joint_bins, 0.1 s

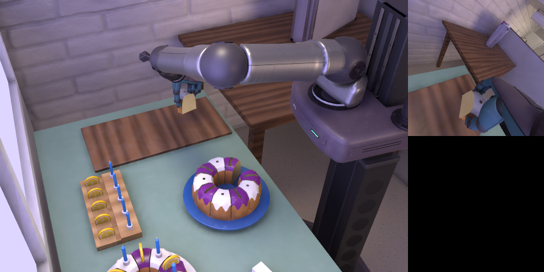R joints -10 77 -65 93 36 55 86, 390 -331 117, 1 0 -100, -79 -61 -1, 54, tips 15 12 125, 24 81 126, 7 81 126, -10 41 59, -21 40 54. Torso joints 818. Base. Camera 658 795 945, -21 -73 -65, -96 29 0

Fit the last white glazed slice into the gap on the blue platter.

116 124 127 139 128 130 134 102 128 128 128 128 128 128 128 128 128 128 128 128 128 128 128 128 128 128 128
